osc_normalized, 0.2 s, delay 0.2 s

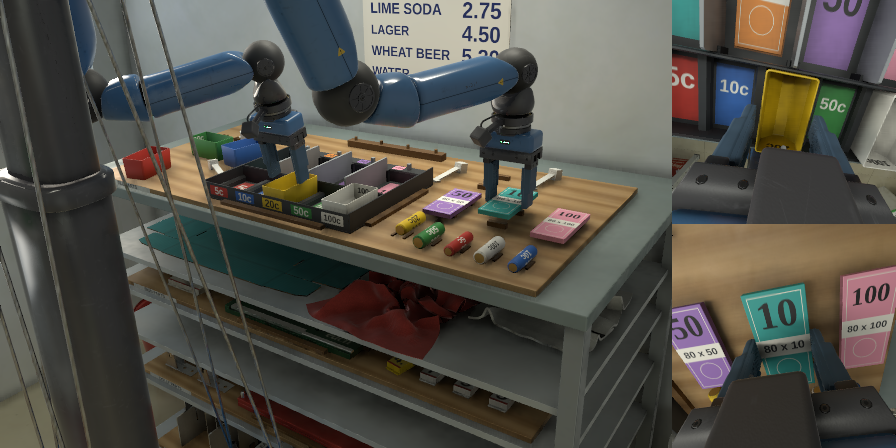R 497 -400 58, 0 0 -100, 0 -100 0, 57. L 356 -5 81, 18 0 -98, 0 -100 0, 62. Base. Camera -600 -883 514, 72 58 -39, 61 -79 -5

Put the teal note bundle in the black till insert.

[-0.006, 0.265, 0.059, 0.000, 0.000, 0.000, -0.01, -0.012, 0.274, 0.029, -0.010, 0.026, 0.037, -0.66, 0.000, 0.000, 0.000]
